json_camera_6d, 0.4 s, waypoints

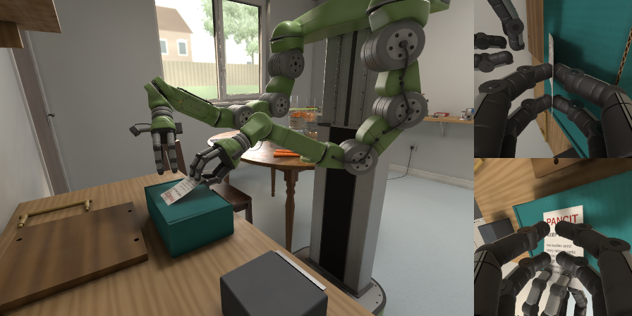R -189 26 610, 20 92 -34, -19 38 91, 4, tips 19 -10 147, 18 10 147, -18 10 147, -18 -10 147. L -109 53 623, -73 60 -33, 41 77 48, 0, tips 19 5 146, 18 -7 146, -18 -6 146, -18 6 145. Base. Camera 352, -4 -96 -28
{"right": {"position": [-0.189, 0.026, 0.610], "rotation": [-0.962, 0.115, -0.247, -0.187, 0.380, 0.906], "gripper": 0.004, "thumb": [0.019, -0.010, 0.147], "index": [0.018, 0.010, 0.147], "middle": [-0.018, 0.010, 0.147], "ring": [-0.018, -0.010, 0.147]}, "left": {"position": [-0.109, 0.053, 0.623], "rotation": [-0.541, -0.216, 0.813, 0.414, 0.773, 0.481], "gripper": 0.000, "thumb": [0.019, 0.005, 0.146], "index": [0.018, -0.007, 0.146], "middle": [-0.018, -0.006, 0.146], "ring": [-0.018, 0.006, 0.145]}, "base": [0.000, 0.000, 0.000]}

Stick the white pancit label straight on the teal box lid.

{"right": {"position": [-0.168, 0.079, 0.586], "rotation": [-0.965, 0.106, -0.242, -0.185, 0.383, 0.905], "gripper": 0.004, "thumb": [0.019, -0.010, 0.147], "index": [0.018, 0.010, 0.147], "middle": [-0.018, 0.011, 0.147], "ring": [-0.018, -0.011, 0.147]}, "left": {"position": [-0.105, 0.072, 0.631], "rotation": [-0.541, -0.217, 0.812, 0.564, 0.623, 0.542], "gripper": 0.000, "thumb": [0.019, -0.001, 0.142], "index": [0.018, 0.005, 0.141], "middle": [-0.018, 0.005, 0.141], "ring": [-0.018, -0.004, 0.141]}, "base": [0.000, 0.000, 0.000]}
